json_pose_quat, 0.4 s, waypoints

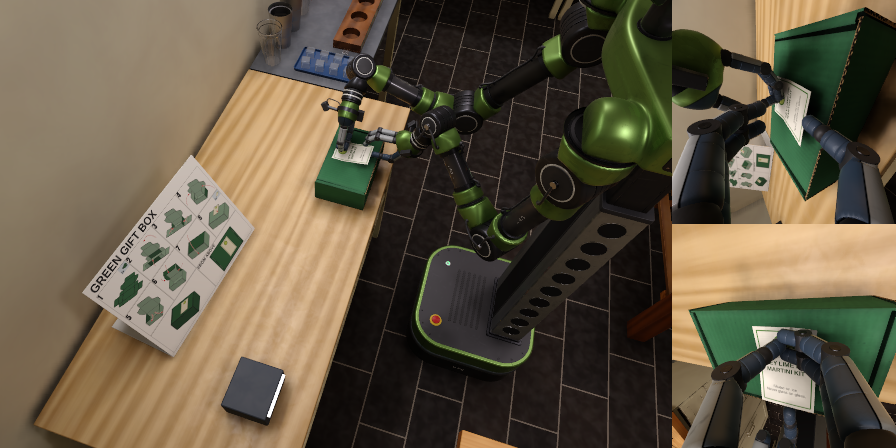R 626 -26 956, 4 31 -95, 2 -95 -31, 0, tips 0 -7 144, 12 1 144, -12 2 144. L 531 -27 986, 88 0 -47, -47 0 -88, 39, tips 0 29 145, 12 -28 146, -12 -28 147. Base. Camera 376 920 2089, 14 -51 -85, -95 -31 3
{"right": {"position": [0.626, -0.026, 0.956], "rotation": [0.159, -0.987, -0.007, -0.019], "gripper": 0.000, "thumb": [0.000, -0.007, 0.144], "index": [0.012, 0.001, 0.144], "middle": [-0.012, 0.002, 0.144]}, "left": {"position": [0.531, -0.027, 0.986], "rotation": [0.364, -0.606, 0.607, -0.365], "gripper": 0.039, "thumb": [0.000, 0.029, 0.145], "index": [0.012, -0.028, 0.146], "middle": [-0.012, -0.028, 0.147]}, "base": [0.000, 0.000, 0.000]}

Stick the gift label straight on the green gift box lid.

{"right": {"position": [0.626, -0.026, 0.952], "rotation": [0.158, -0.987, -0.006, -0.018], "thumb": [0.000, -0.006, 0.144], "index": [0.012, 0.004, 0.146], "middle": [-0.012, 0.004, 0.145]}, "left": {"position": [0.522, -0.027, 0.984], "middle": [-0.012, -0.028, 0.146]}}
